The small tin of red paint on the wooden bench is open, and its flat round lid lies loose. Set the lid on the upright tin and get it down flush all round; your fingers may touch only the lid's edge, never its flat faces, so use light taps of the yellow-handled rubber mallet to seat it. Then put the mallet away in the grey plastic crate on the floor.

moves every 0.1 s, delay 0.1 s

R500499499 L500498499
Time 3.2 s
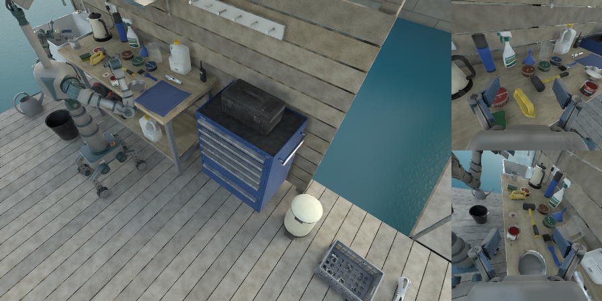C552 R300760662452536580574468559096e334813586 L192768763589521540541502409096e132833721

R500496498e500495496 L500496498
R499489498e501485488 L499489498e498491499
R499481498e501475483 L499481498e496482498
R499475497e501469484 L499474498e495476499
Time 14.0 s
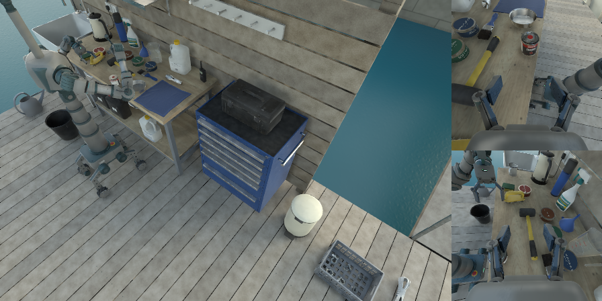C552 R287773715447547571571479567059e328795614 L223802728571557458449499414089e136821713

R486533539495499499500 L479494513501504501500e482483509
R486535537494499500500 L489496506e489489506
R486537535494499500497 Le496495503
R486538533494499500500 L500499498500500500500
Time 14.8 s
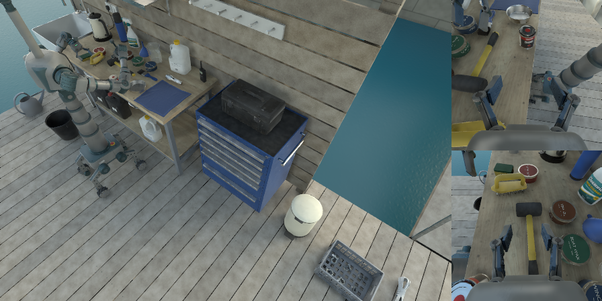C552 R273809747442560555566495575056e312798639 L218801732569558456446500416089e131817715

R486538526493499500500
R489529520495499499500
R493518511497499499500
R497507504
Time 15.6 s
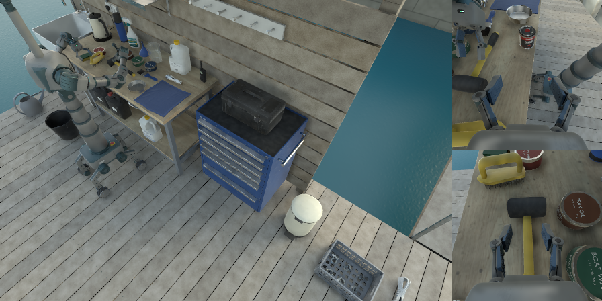C552 R269821755442564550565500576056e303797649 L218801732569558456446500416089e131817715

hold
R499497498 L500498498
R500496497 L501498497
R500497497
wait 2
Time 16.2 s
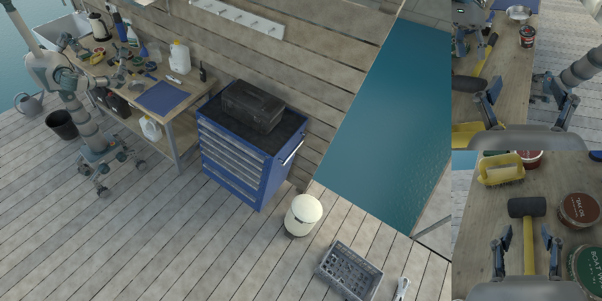C552 R269820755442564550565500576056e303797649 L218801732569558456446500416089e131817715

hold
R498508501
R497518503
R495527505
R494530506500499500500
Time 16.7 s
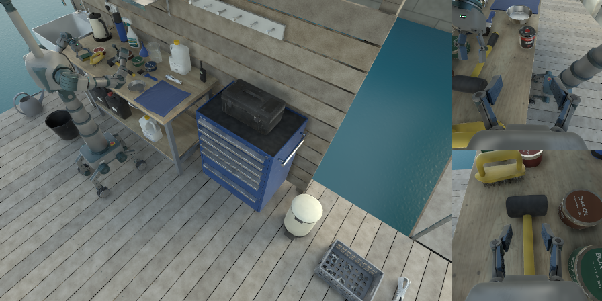C552 R267828757442564550565500576056e300799650 L218801732569558456446500416089e131817715

R495525504
R497515501
R499506499 L500499498
hold
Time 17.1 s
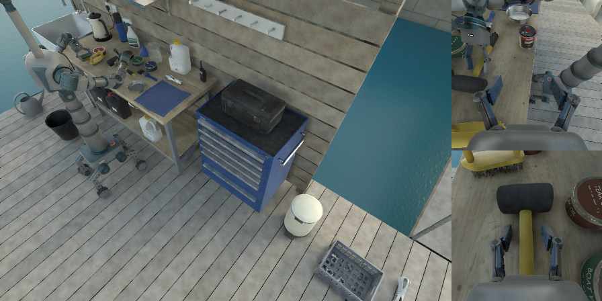C552 R266836758441564549564500577056e296800651 L218801732569558456446500416089e131817715

hold
R500498498500501500460
R500498498500500500460
R500498498500500500460
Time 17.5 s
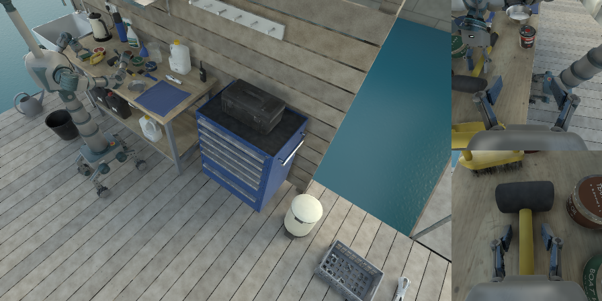C552 R266836758442564549565500576053e297801651 L218801732569558456446500416089e131817715

R500497499500500500460
R500498499500500500470
R500498499
hold
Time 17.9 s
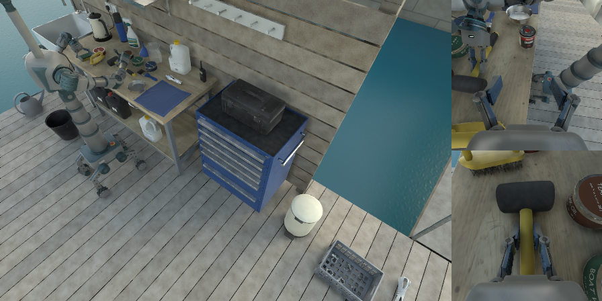C552 R266836758441565549564500577023e297800651 L218801732569558456446500416089e131817715

hold
hold
hold
R500486496499502503500
R500472492497503507500e506500497
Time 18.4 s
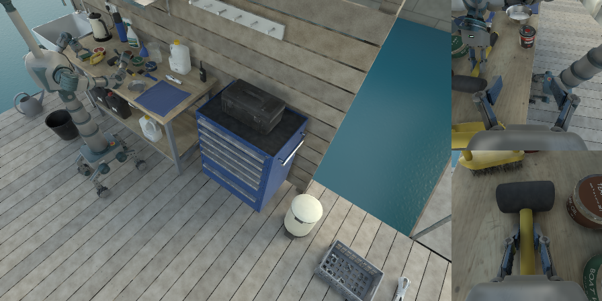C552 R266835758441564549565502576023e297800651 L218801732569557456446500416089e131817715

R500455489495505511500e510497496
R501445485494506514500e512495495
R501442482493506516500e513494493
R501449479493506517500
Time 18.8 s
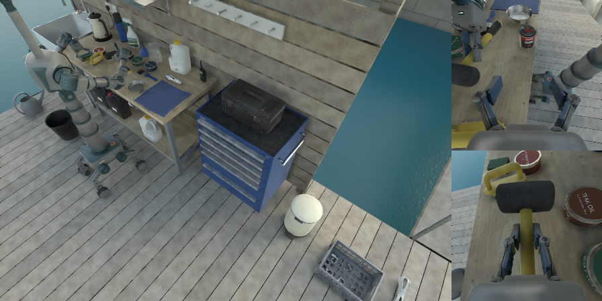C552 R266815753434557549569521569023e303799648 L218801732569557456446500416089e131817715

R501460475492507518500
R502470471492507518500
R503481467492507517500
R503487464492507517500
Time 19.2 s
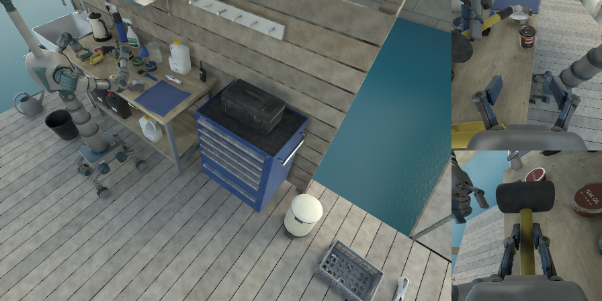C552 R267802742427546551568545557023e308803638 L218801732569557456446499416089e131817715

R502493462492507518500
R503496462492506518500
R503498462492506518500
R503497462492507517500
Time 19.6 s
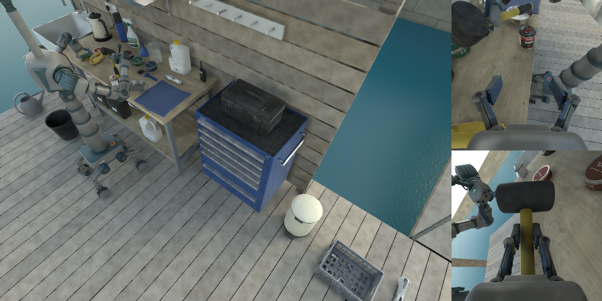C552 R268801726423534554560568543023e310813623 L218801732569557456446500416089e131817715

R503497461492507517500
R503497461493507517500
R503498462493507518500
R503498462492506518500
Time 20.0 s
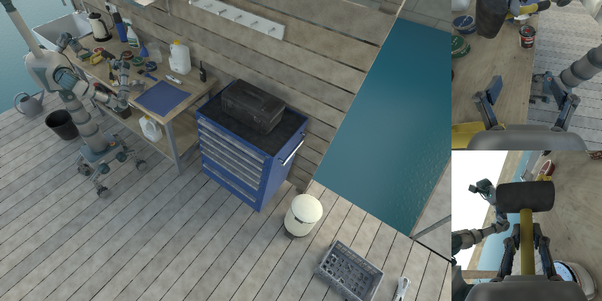C552 R270801710423521560545585528023e310820604 L218801732569557456446500416089e131817715

R504498462492506517500e490513458
R504498462492507517500
R503498462492507517500
R503498462493507517500
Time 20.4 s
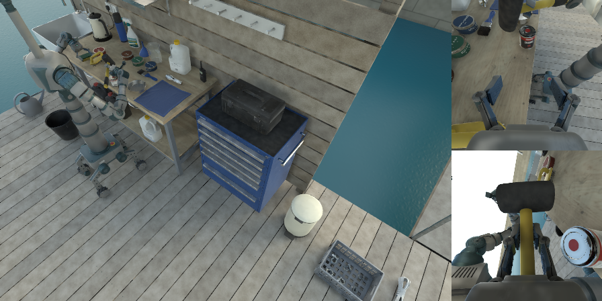C552 R271801693426509567522597511023e306824585 L218801732569557456446500416089e131817715

R504498463493507517500
R504498466493506516500
R502498473495504512500
R501498482497503508500
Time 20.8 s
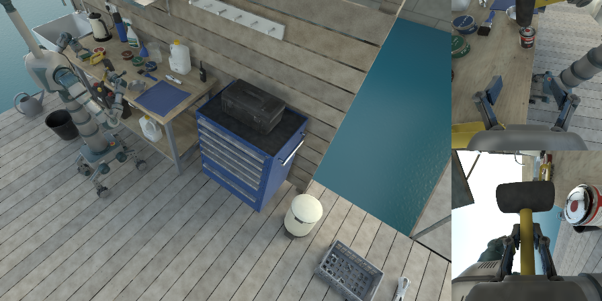C552 R273801680431501573503600501023e301823566 L218801732569557456446500416089e131817715

R501498491
R500498496500500502500
hold
hold
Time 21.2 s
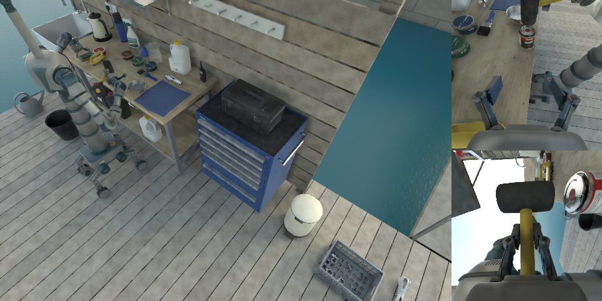C552 R273801679432500573500600499023e300823563 L218801732569558456446500416089e131817715

R502499499
R504504500
R503524500
R500540499
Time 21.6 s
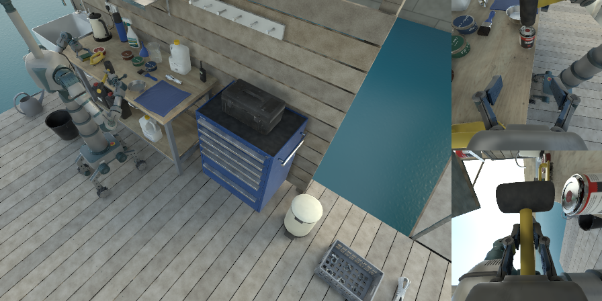C552 R274809679432500573500600500023e298824563 L218801732569558456446500416089e131817715

R499530498
R499507499
R500484501e512495502
R500468501
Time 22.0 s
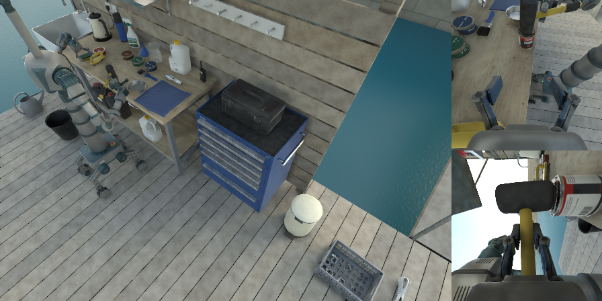C552 R274810679432499573499600501023e295826563 L218801732569558456446500416089e131817715

R500489500
R499526498502500500500
R498527497
R499506498
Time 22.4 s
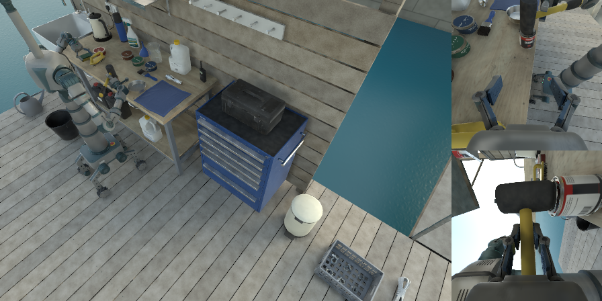C552 R274811679432496573499600504023e293827563 L218801732569558456446500416089e131817715

R499484500
R500468500
R500489499
R499526498
